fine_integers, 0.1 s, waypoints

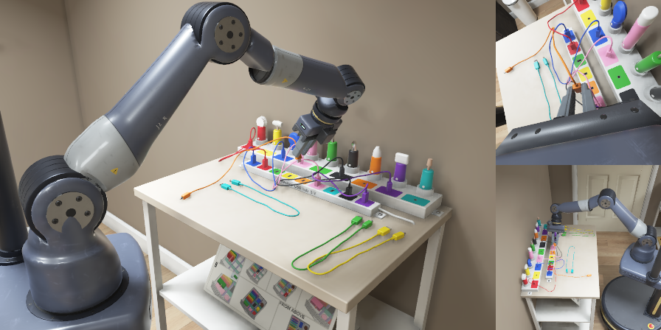R 594 265 115, -19 52 -83, 94 34 0, 15. Base. Camera 151 -653 481, 29 88 -37, 95 -31 0
59363,26507,11526,-15045,-21488,-4529,1471,0,0,0

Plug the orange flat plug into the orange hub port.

61724,27109,6861,-12620,-20185,-5473,0,44,-62,0
